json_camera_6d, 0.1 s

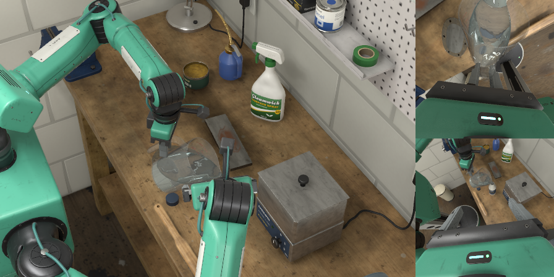R 17 95 1382, -9 -6 99, 99 -14 8, 110. L -108 25 1775, -5 67 74, -23 72 -66, 22. Camera 1528, -1 -69 -72
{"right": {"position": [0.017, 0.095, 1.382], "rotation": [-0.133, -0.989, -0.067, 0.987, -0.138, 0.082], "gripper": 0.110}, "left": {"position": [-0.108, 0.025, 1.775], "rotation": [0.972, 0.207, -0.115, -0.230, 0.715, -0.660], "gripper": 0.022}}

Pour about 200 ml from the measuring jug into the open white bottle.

{"right": {"position": [0.017, 0.095, 1.382], "rotation": [-0.134, -0.989, -0.067, 0.987, -0.139, 0.081], "gripper": 0.110}, "left": {"position": [-0.108, 0.023, 1.773], "rotation": [0.972, 0.200, -0.121, -0.230, 0.716, -0.660], "gripper": 0.000}}
